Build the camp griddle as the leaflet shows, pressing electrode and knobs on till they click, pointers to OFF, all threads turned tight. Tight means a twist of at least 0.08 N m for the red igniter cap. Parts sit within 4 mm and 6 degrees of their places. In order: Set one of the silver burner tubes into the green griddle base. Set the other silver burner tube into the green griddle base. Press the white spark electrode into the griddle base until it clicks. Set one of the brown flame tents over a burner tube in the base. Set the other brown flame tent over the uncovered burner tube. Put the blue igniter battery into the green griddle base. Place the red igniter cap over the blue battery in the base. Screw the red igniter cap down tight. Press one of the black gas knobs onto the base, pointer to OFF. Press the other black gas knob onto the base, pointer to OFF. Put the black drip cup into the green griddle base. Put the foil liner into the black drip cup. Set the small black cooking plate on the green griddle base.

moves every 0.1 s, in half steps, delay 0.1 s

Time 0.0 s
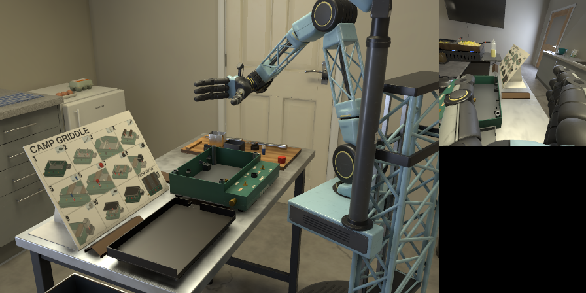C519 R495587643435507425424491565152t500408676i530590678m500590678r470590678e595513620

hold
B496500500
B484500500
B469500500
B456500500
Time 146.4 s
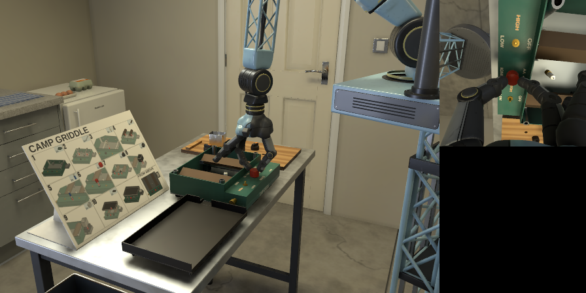C519 R526629572501600500415501553019t500478676i530625657m500520678r470622659e547447578

R500506500500620500500m500499501
R499506498500620500500
R499506498500618500500
R501506497502618499500
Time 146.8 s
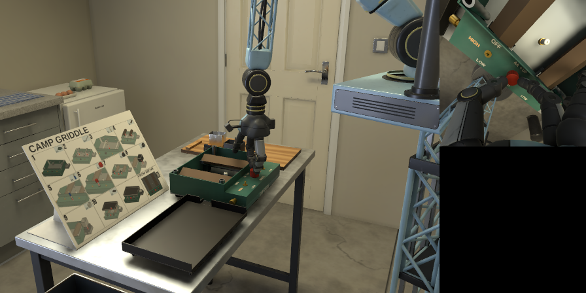C519 R526629573500600499487501599019t500478676i530625657m500520678r470622659e546446573

R501506497502620499500
R501506497500620500500t500501500
R499506498501620502500
R499506498500620500500
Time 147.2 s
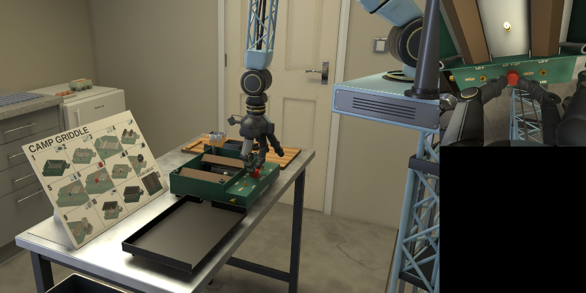C519 R526630572500600500568500573019t500478676i530625657m500520678r470622659e545446568

R501506497500620500500t500501501
R501506497502620499500m500498500e494506482
R501506497502594499500
R499506498500558500500
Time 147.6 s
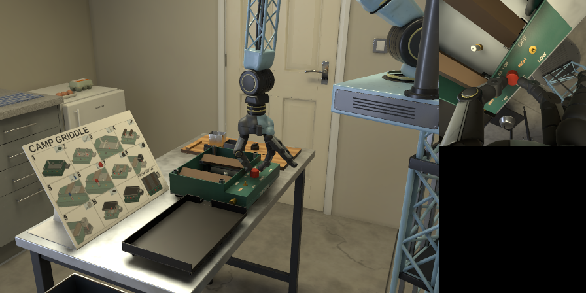C519 R526630572500600500600500501019t500478676i530625657m500520679r470622659e545446564

hold
hold
R502498499t500499500m500499499
R502492499500492500500t500501500m500498499
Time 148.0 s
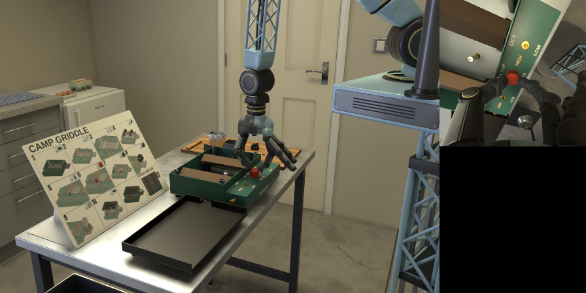C519 R526629572499600500599501484019t500478676i530625657m500520679r470622659e545446564

R500492500500450500500t500501500
R499492503500406500500m500499500
R499496503500386500500m500501500
R499500503500382500500
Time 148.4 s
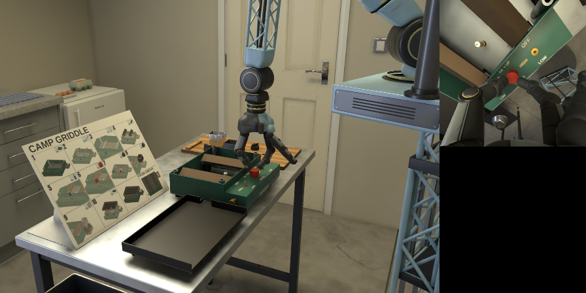C519 R526628572499600500595501530017t500479676i530625657m500518678r470622659e546445565

R500500500500382500500
R500500500500382500500
R500500500499382498500
R498500501499384498500
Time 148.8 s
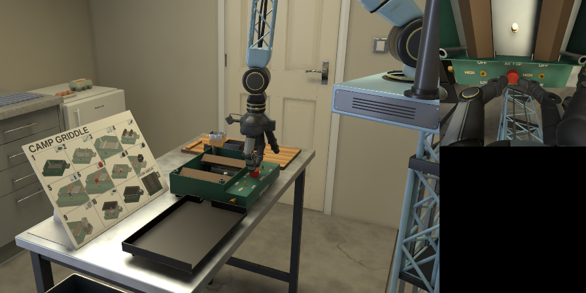C519 R526628572500600500536500593018t500479676i530625657m500520678r470622659e547445569

R498500501498384501500
R500500500498382501500
R500500500500382500500
R499502498500384500500
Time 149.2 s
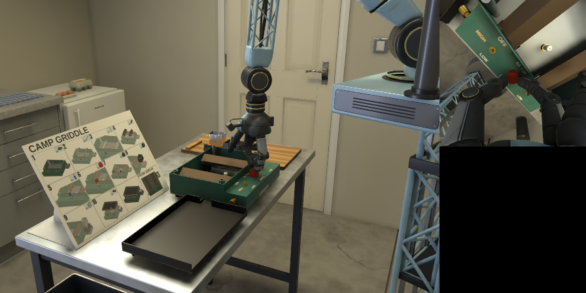C519 R526628572500600500451500587018t500479676i530625657m500520678r470622659e547445573

R499502498500384500500
R498500501500384500500
R500498500499382498500
R500500500499382498500e510506555
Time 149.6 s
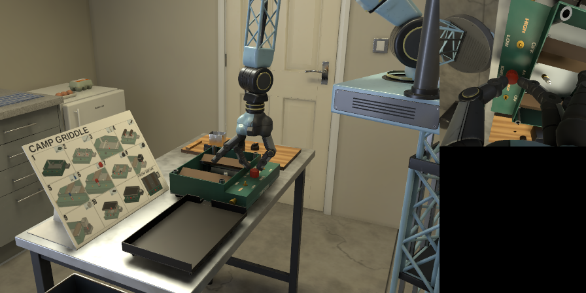C519 R525628572500600500402500517018t500479676i530625657m500520678r470622659e548445577

R500500500498386501500
R500500500498390501500
R502500499500394500500e508512560
R500502500500398500500
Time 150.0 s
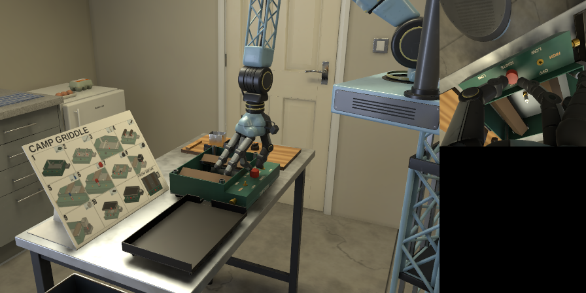C519 R525628572500600500422500437018t500479676i530625657m500520678r470622659e550447588

R501502502500404500500
R502500499500408500500
R502498499500410500500
R501500502499412498500e511516545
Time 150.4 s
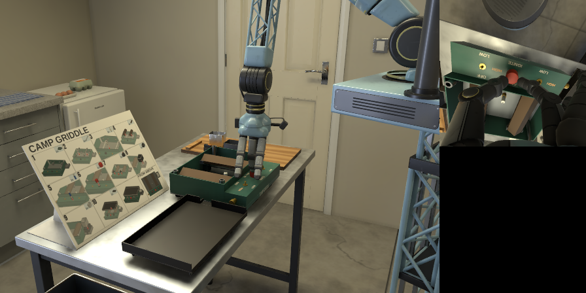C519 R526628572500600501484501401018t500479676i530625657m500520678r470622659e552449598

R501502502499412498500
R500500500498412501500
R501500497498414501500
R503500501500416500500e506512529
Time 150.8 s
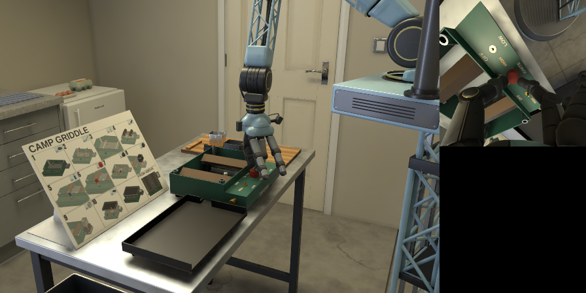C519 R526628572500600500548500412018t500479676i530625657m500520678r470622659e554452607

R501504502500432500500
R501510502500466500500
R499512498500508500500
R499508498500550500500t500499499
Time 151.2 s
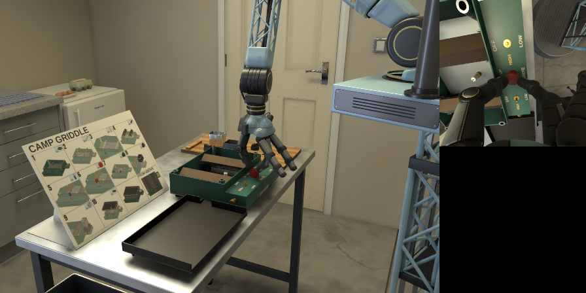C519 R526629572500600500577500436017t500479676i530625657m500519677r470622659e554455611

R499508498500576500500m500500501
R497508499500586500500
R497506499500588500500e493498481
R497506499500588500500t500504499i500498502m500496499r500501499
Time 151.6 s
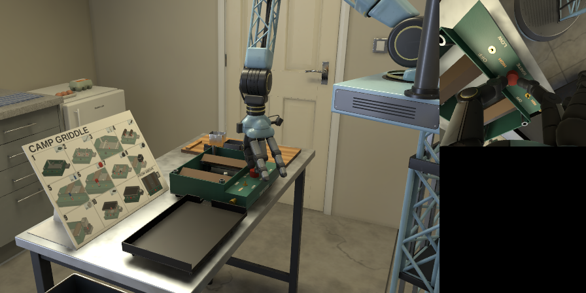C519 R526630572500600500533500406018t500478675i530625657m500518677r470622659e553454607

R498506501500588500500t500505499i500495504m500495499r500499501
R497506499500588500500i500494505r500498502
R498506501500590500500i500494505r500498502e488494468
R498506501500592500500i500495504
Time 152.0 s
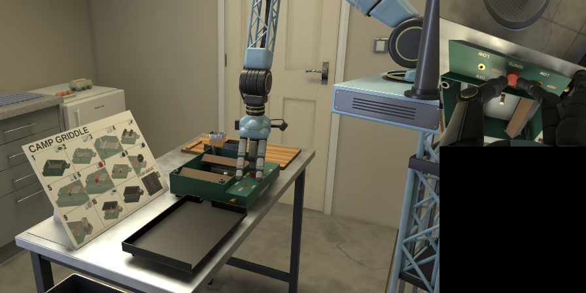C519 R526630572500600500470500404016t500478675i530620660m500518677r470621661e552452602

R498506501500594500500i500495504r500498501
R498506501500594500500e485494455
R498506501502598499500
R498506501502602499500i500498502r500503498
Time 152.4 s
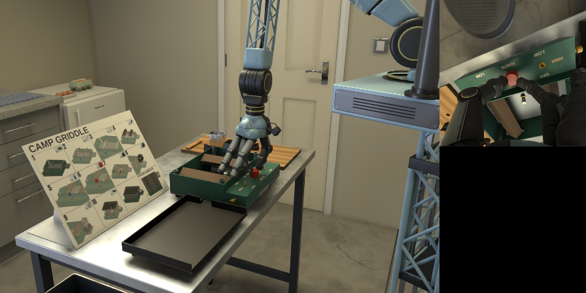C519 R526630572500600500417500445016t500478675i530615665m500518677r470614666e550450594

R500506500500610500500
R501506502500618500500i500498501m500496499
R501506502500620500500r500503498
R500506500500620500500
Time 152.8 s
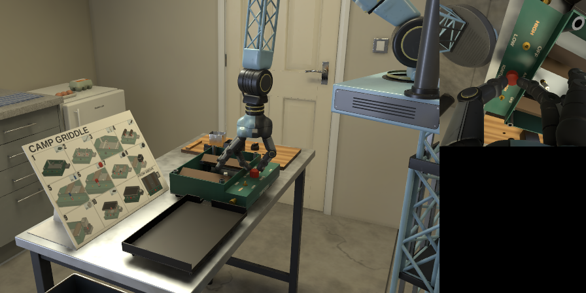C519 R526630572501600499403501523016t500478675i530613666m500518677r470617664e547448584

R500506500502622499500
R500506500502622499500
R502506499501622502500
R502506499501620502500
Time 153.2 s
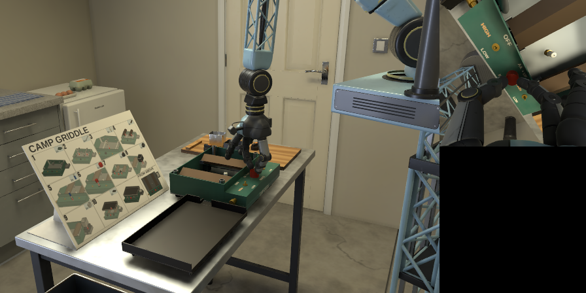C519 R526630573500600499457501590016t500479675i530612666m500518677r470618663e546447576

R500506500500620500500
R499506498500622500500
R500506500502622499500
R499506498502620499500
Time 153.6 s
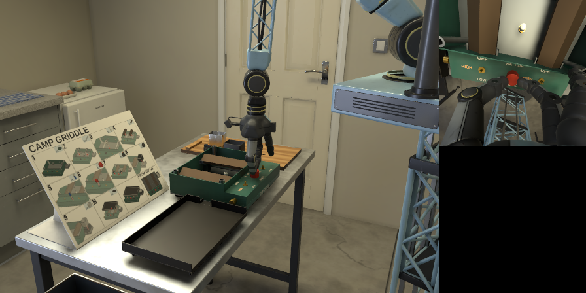C519 R526630573500600500542501591016t500479675i530612666m500519677r470618663e545447571

R499506498500620500500
R500506500501622502500e495506491
R500506500500622500500
R499506498500618500500
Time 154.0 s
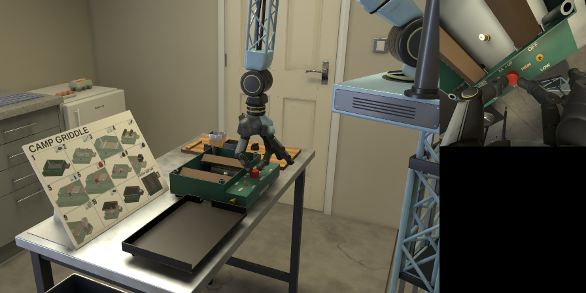C519 R526630572500600500596500529016t500479675i530612666m500519677r470618663e545447567

R499506498502572499500
R500506500502526499500i500501500
hold
R500506500
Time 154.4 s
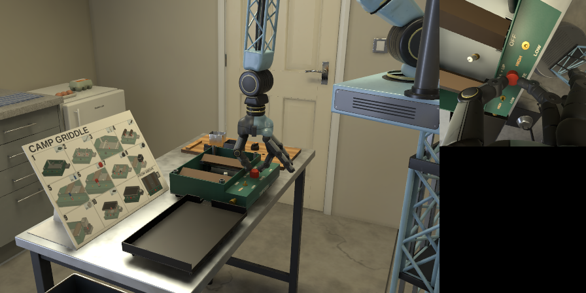C519 R526630572500600500599500484016t500479675i530614666m500519677r470618663e544447564

R500504500t500502499m500496499
R500496500t500501500m500499500
R500490500500490500500t500499500m500501500
R498492501498454501500
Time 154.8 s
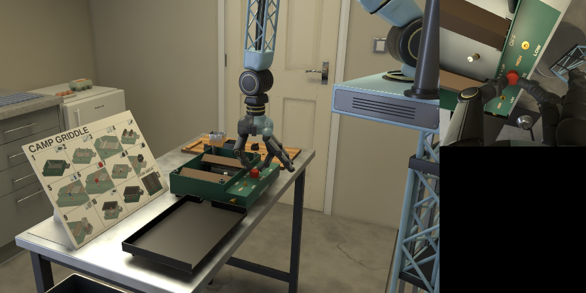C519 R526629572500600500599500485016t500479675i530614666m500518677r470618663e544446564

R499496503498418501500t500495500i500503497m500505500r500502498
R500500504500402500500t500492501i500507494m500508501r500504496
R500502500500398500500t500491501i500509493m500509501r500505495
R500504500500398500500i500508494r500505496
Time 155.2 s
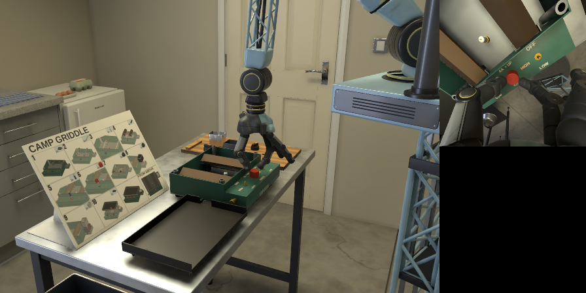C519 R526629573500600500590500544026t500475676i530617663m500524677r470620661e546445567

R499506503498408501500i500505496r500504497
R500508500498446501500
R500512500500482500500
R499518498i500502498
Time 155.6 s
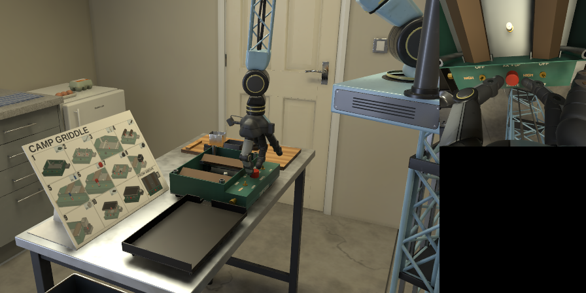C519 R526630573500600500555501584036t500470676i530623659m500529678r470625657e545447570

R500518500
R501512502
Rt500503500i500502498m500498500
Rt500506500m500495500
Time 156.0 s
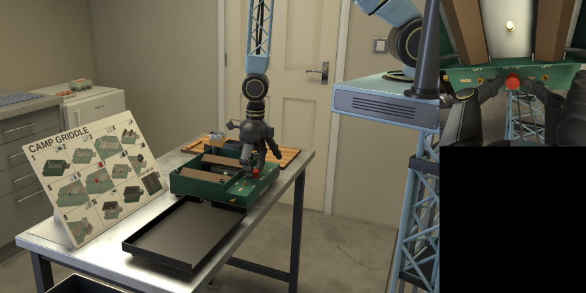C519 R526633573500600500555500584036t500470676i530623659m500529678r470625657e543449570

hold
Rt500505500m500495500
Rt500502499m500499499
Rt500506497i500500499m500492497r500498502
Rt500511495i500496503m500484494r500494505
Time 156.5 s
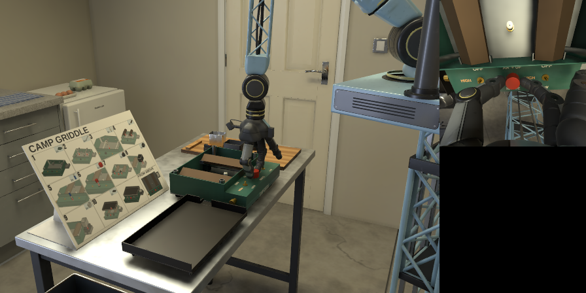C519 R526633573500600500555500584027t500474676i530622660m500524678r470625657e543449570

Rt500513495i500493506m500481493r500491508
R501500502t500513496i500493505r500491507
Rt500513496i500495503r500492506
Ri500496503r500492506
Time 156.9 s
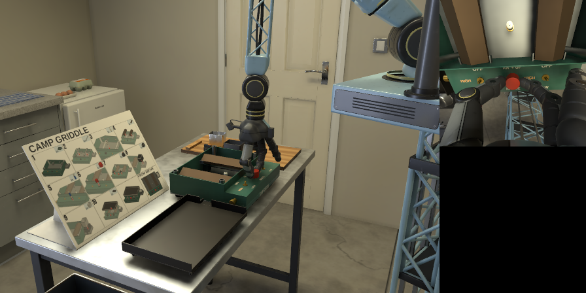C519 R526634573500600500555500584024t500475675i530614666m500522677r470617664e542450570

Ri500493504m500483494r500492505
Ri500493505r500492505
R500500500500504500500i500496502r500495503
R500500500500514500500i500497502r500494503
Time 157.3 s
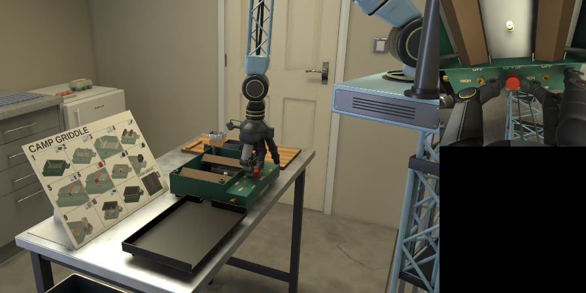C519 R526633573500600500555500584024t500475675i530606671m500522677r470607671e542450570

R502498499500522500500i500502499r500495503
R503498501500528500500
R503500501500530500500r500496502
R502500499500528500500
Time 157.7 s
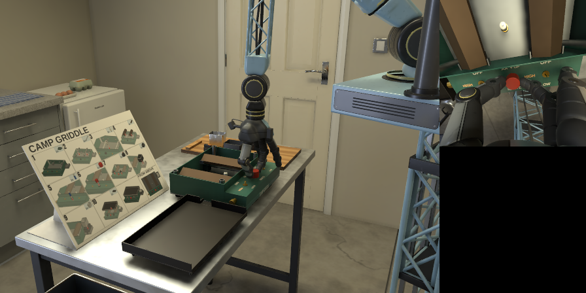C519 R526633573500600500566500575024t500475675i530604673m500522677r470601674e542450570

R502500499500528500500
R502498499500530500500r500498501
R502498499500528500500
R502500499500520500500
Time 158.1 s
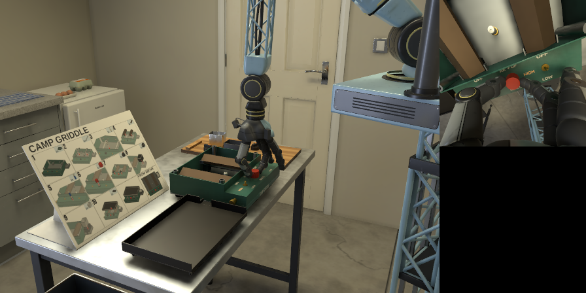C519 R526633573500600500581500559024t500475675i530606672m500522677r470598675e542450569

R502500499500514500500
R500500500500494500500
hold
hold
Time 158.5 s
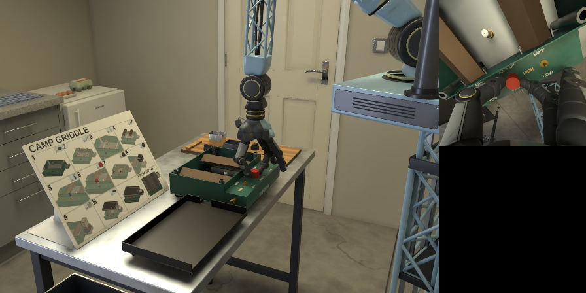C519 R526634573500600500585500552024t500476675i530606672m500522677r470597676e542450568

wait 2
Rt500506498i500501499m500491497
Rt500499500i500501500m500499500
Rm500501500
Rt500499500i500501499
Rt500499500m500501500
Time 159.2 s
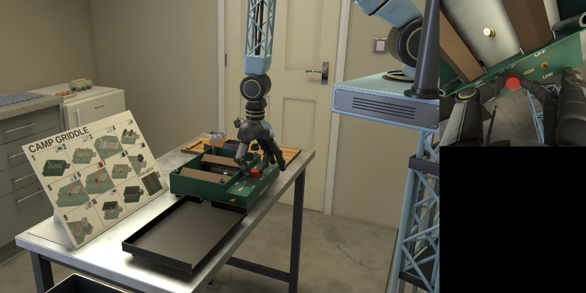C519 R526633573500600500584500554027t500474676i530605672m500524677r470597676e542450568

Rt500499500
Rt500496500m500503500
Rm500503500
Ri500502499r500502499
Rt500498500i500510493r500514492
R500498500500476500500i500514490r500520487
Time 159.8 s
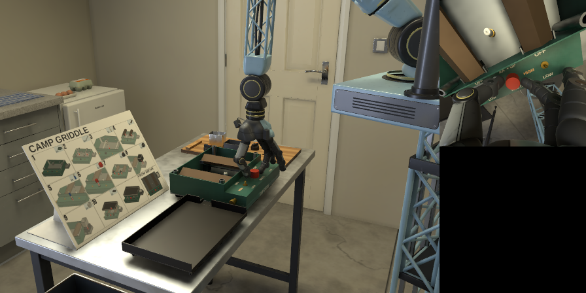C519 R526634573500600500584500554034t500470676i530606671m500527677r470597676e542450569

R500498500500432500500i500514489m500501500r500520487
R500500500498424501500t500503500i500511490m500498500r500517487
R501500502498458501500t500505500m500496500
hold
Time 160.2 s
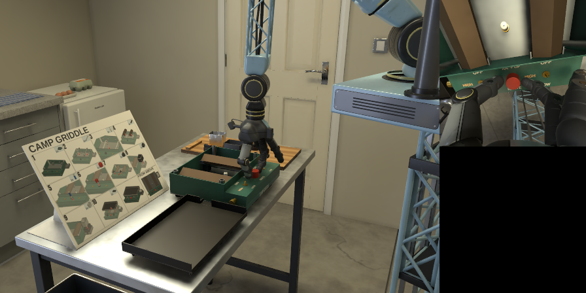C519 R526633572500600500559500581035t500470676i530620662m500528677r470620661e542450570

R500500500500500500500t500505500m500496500
Rt500500501m500500501
Rt500503499i500504496m500496499r500502498
Rt500508497i500501499m500488496r500499501
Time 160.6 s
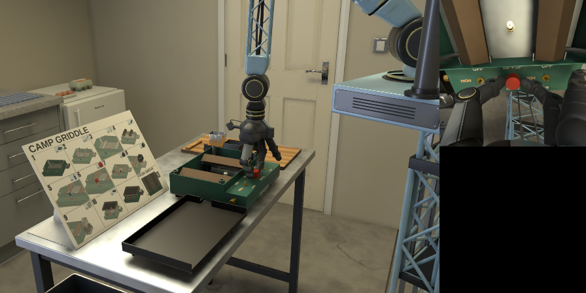C519 R526634573500600500555500584028t500474676i530619662m500525678r470622660e542450570

Rt500513495i500497502m500481493r500495504
Ri500495504r500492506
R500498500t500513496i500495504m500481494r500491507
Ri500497502r500492506
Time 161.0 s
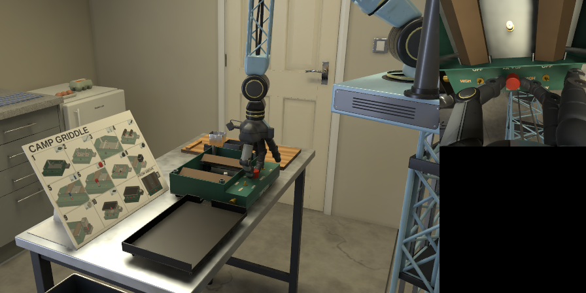C519 R526634573500600500555500583024t500475675i530612668m500522677r470615665e542450571

Ri500497502r500492505
Rm500481493r500496503
Ri500497502r500498501
R500498500500502500500r500496502
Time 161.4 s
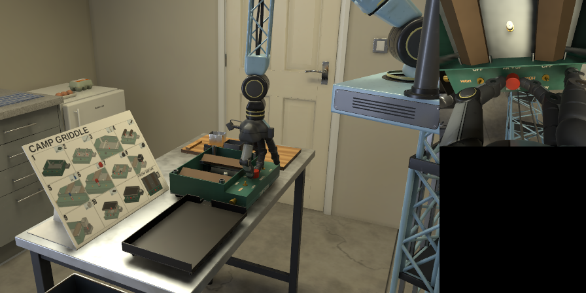C519 R526634573500600500555500583024t500475675i530609670m500522678r470608670e542450570

R500498500500512500500r500499500
R500498500500522500500
R500498500500528500500
R502498499500528500500
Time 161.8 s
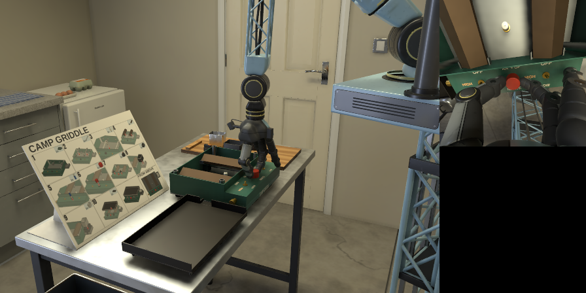C519 R526634573500600500564500577024t500475675i530607671m500523678r470601674e542450570

R500500500500494500500
R502500499
hold
hold
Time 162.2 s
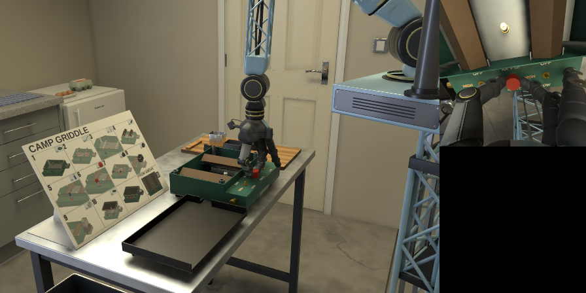C519 R525634573500600500564500577024t500476675i530607671m500522678r470601674e542450569

hold
Rt500509497m500486495r500505497
Rt500503499m500496499r500502499
Rt500499500m500501500r500500501
hold
Rt500499500r500499500
Rt500499500m500501500r500498501
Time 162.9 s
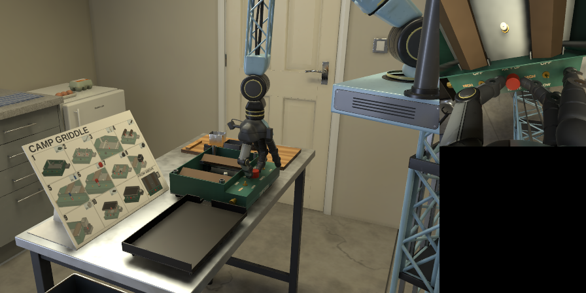C519 R525633573500600500564500577027t500474676i530607671m500524678r470601675e542450569

Rt500496500i500503498m500503500r500502499
Rt500495500m500504500
hold
Ri500509494r500513491
